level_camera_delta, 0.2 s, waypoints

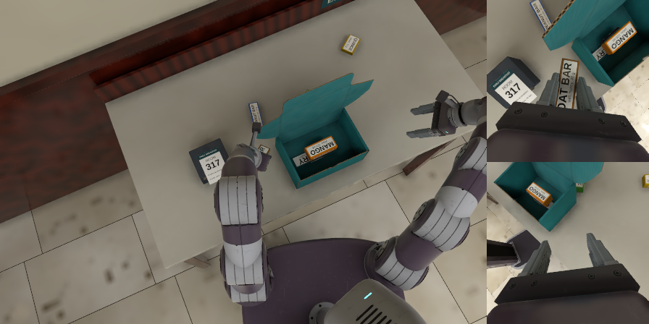R 470 1161 497, -62 77 17, 28 0 96, 70. L -16 1166 398, 18 92 34, 90 -1 -44, 35. Base. Camera 2119, -5 95 31, 100 6 0

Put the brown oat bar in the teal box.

L554507518506519494497 B500500500
